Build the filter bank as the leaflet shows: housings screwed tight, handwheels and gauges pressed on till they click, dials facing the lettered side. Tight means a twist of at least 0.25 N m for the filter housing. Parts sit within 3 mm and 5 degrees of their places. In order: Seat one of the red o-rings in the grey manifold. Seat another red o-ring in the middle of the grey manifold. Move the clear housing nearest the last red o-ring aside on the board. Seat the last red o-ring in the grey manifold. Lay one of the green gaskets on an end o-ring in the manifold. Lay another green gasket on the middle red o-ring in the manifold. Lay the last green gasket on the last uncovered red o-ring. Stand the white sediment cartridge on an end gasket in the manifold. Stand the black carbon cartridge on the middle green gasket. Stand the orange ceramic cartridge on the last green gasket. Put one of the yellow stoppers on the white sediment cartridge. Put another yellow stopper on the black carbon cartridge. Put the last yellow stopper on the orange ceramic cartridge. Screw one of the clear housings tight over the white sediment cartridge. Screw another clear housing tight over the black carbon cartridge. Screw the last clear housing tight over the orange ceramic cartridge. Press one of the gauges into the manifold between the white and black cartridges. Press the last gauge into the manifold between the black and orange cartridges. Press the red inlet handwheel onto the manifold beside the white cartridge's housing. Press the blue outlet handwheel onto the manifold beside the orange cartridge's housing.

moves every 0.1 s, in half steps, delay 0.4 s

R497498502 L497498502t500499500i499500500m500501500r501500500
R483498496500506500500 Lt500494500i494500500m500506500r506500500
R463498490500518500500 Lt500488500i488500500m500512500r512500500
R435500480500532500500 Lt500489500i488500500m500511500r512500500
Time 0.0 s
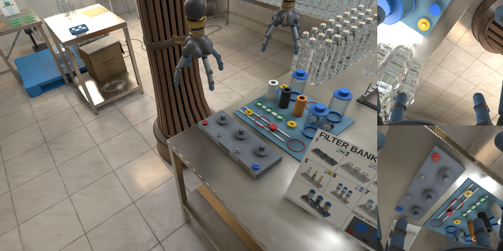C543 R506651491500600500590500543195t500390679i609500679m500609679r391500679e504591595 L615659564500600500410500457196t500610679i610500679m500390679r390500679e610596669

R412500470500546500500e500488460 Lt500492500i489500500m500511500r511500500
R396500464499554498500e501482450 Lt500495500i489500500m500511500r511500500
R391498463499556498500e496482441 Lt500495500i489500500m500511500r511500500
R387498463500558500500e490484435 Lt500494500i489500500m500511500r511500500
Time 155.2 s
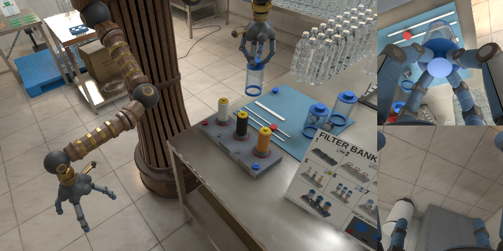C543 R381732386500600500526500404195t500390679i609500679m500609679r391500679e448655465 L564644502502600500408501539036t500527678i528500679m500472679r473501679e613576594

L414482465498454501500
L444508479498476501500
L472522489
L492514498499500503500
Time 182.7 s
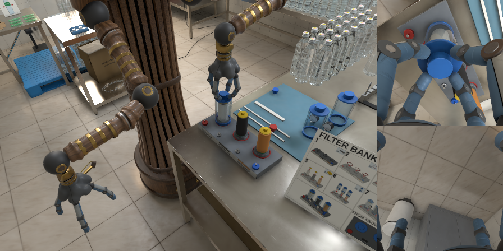C543 R380732386500600500526500404195t500390679i609500679m500609679r391500679e448655465 L533676488500600500553500585051t500535679i535500679m500465679r466500679e608585557

L498500504
hold
hold
Lt500496500i497500500m500503500r504500500
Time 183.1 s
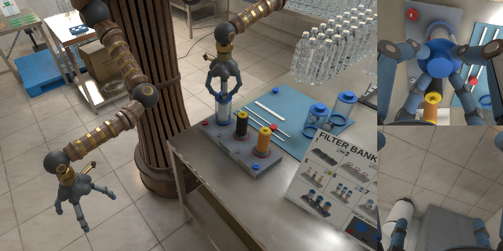C543 R380732386500600500526500404195t500390679i609500679m500609679r391500679e448655465 L533676488500600501501499600051t500535679i535500679m500465679r466500679e608585557

Lt500491500i491500500m500509500r509500500
L498498501500502500500t500489500i489500500m500511500r511500500
L498498501500506500500t500498499i496500499m500504499r504500499
L497500502500524500500t500496497i493500496m500509495r509500495
L497500502500548500500t500491494i487500492m500515491r516499491e501498497
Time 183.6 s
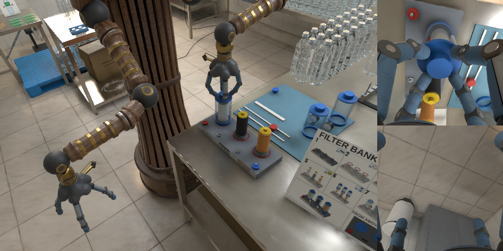C543 R380732386500600500526500404195t500390679i609500679m500609679r391500679e448655465 L533676488500600501500499600050t500534679i535500679m500465679r466500679e608586557

L497498502500568500500t500492496i489500494m501513493r514498493
L497498502500582500500t500492495i487500493m501514492r515498492e501498497
L497496502500588500500t500491495i486500493m502516492r517498491
L497496502500586500500t500490495i485501492m502517492r518498491e497498495
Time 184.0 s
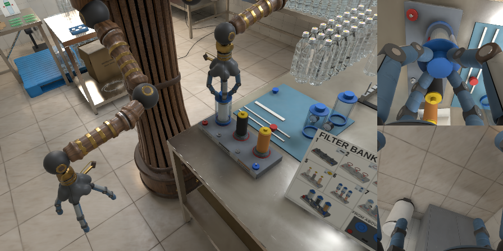C543 R380732386500600500526500404195t500390679i609500679m500609679r391500679e448655465 L533676488500600501508499600039t500528678i529500679m499470679r471501679e608586557

L497496502500576500500
L497496502500566500500
L497496502500560500500e500498496
L498496504500558500500
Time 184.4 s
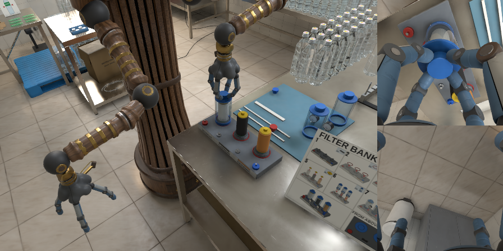C543 R380732386500600500526500404195t500390679i609500679m500609679r391500679e448655465 L533676488500600501563500578037t500527677i528500677m499471678r472501678e608585557

L496496505500558500500
L496496505500558500500e498498497
L498496504500560500500
L496496505500560500500r518496491
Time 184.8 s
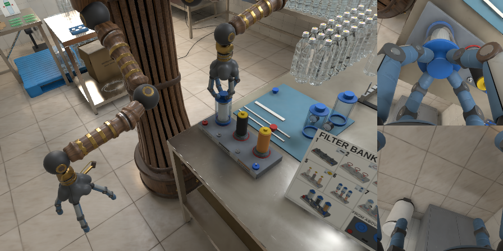C543 R381732386500600500526500404195t500390679i609500679m500609679r391500679e449656465 L533676488500600501593500536036t500527677i528501677m499471678r472501678e608585557

L496496505500558500500e501502497
L498496504500558500500
L496496505500558500500
L496496505500558500500e497496495
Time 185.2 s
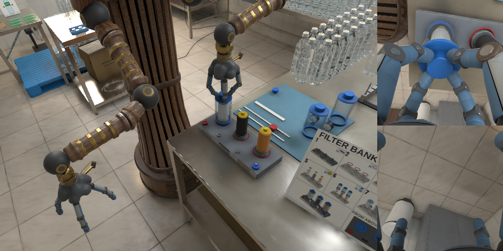C543 R380732386500600500526500404195t500390679i609500679m500609679r391500679e449656465 L533676488500600500600500491036t500527677i528501677m499472678r472501678e607584557

L498496504500560500500
L496496505500560500500
L496496505500560500500i486503493m504516492r518494491
L495496503502558499500i486505493m507515492r518491490e497496492
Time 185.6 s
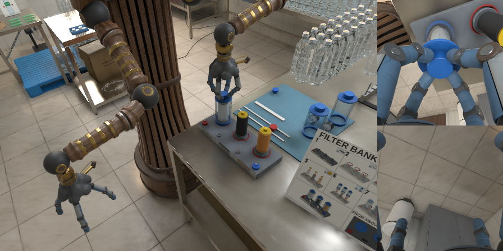C543 R380732386500600500526500404195t500390679i609500679m500609679r391500679e448655465 L533676488501600500586499449036t500527677i528501677m499472678r472502678e608585557

L495496503502544499500i487507493m509515492r518489490
L496494505500530500500i486511493m512515493r517486491
L497498502500490500500i486513493m513515493r516484492
Li485515493m514514493r516483492
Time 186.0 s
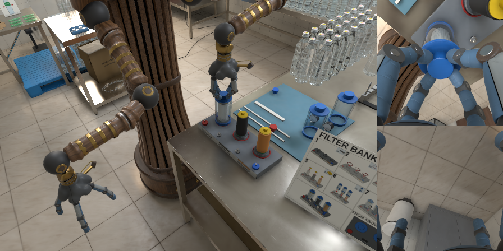C543 R381732386500600500526500404195t500390679i609500679m500609679r391500679e448655465 L533677488501600499555499417036t500527677i527497677m495472677r472505678e608584557

hold
hold
Lt499490495i484514491m512515492r514485492
Lt500494497i490505496m504508496r508493496
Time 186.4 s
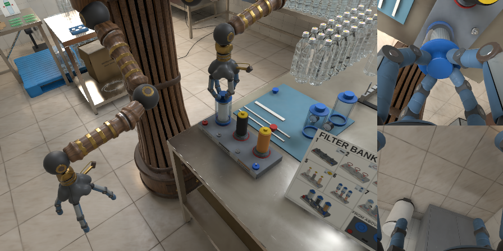C543 R380732386500600500526500404195t500390679i609500679m500609679r391500679e449656465 L533677488501600500543499410036t500527677i528495677m494472677r474506677e607584556

Lt500499500i499501500m501501500r501499500
L500498504498502501500t500501500i501500500m500499500r499500500
Lt500502500i502501500m501499500r499500500
L499490503i502501500m501498500r498499500
L499470503t500502500i503501500m501497500
L509450499500502500500t500503500m500497500r497499499e498468508
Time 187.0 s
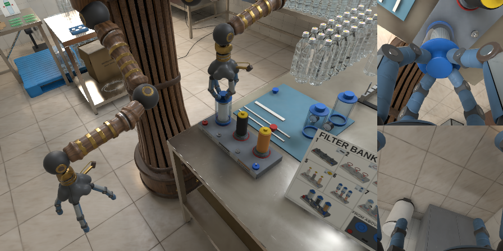C543 R380732386500600500526500404195t500390679i609500679m500609679r391500679e448656465 L533677488501600500546500411037t500528678i529496678m495472678r473505677e607584556

L532436494m501497500r496499500
L561444487500486500500t500503501i502502501m502497501r496497501
L585472481500458500500i502502501m503497501r496496501
L606496477500438500500t500502501i502502501r497497501e511498543
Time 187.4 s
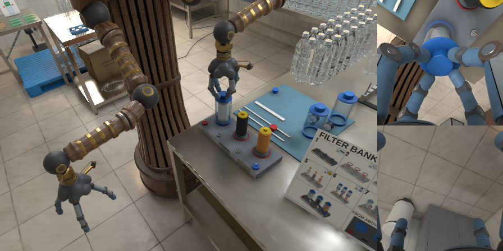C543 R380732386500600500526500404195t500390679i609500679m500609679r391500679e448656465 L533674488501600499545499411042t500530678i532497678m496469678r471505678e608583557

L619510474500438500500e509504537
L625512473500442500500i501501500m501499500e509510532
L626514475500444500500t500501500r499499500e507516522
L626514475499444498500e505514516
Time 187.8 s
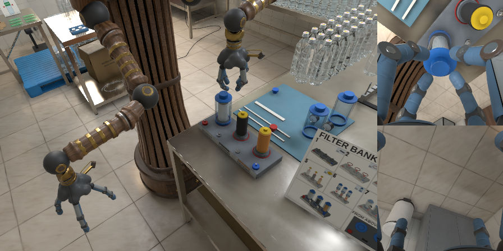C543 R380732386500600500526500404195t500390679i609500679m500609679r391500679e448655465 L545663485501600499557499418049t500534679i534498678m498466678r467502678e609577566

L625512473498444497500e503514505
L625512473498444497500e502520496
L625514473499446498500e500520486
L625514473499446498500e499520479
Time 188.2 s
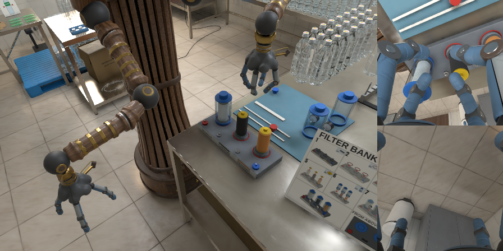C543 R380732386500600500526500404195t500390679i609500679m500609679r391500679e448656465 L573666479499600501588501452051t500535679i535499679m499465679r465501679e611578575

L624514471498444497500e497520469
L618514473500444496500e494520461
L608512476500444496500e493520455
L587514480498454497500e493524459
